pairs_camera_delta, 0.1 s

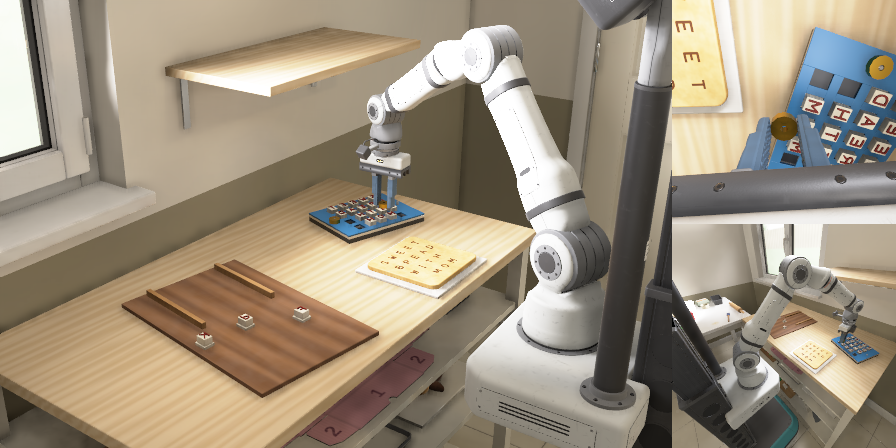R 113 -54 1990, 0 92 39, -84 -21 50, 26. Base. Camera 834, 0 -92 -40

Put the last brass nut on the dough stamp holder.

position x=+18 y=-26 z=+57 rotation rx=+0.5 ry=-9.2 rz=-4.0 grip=-25
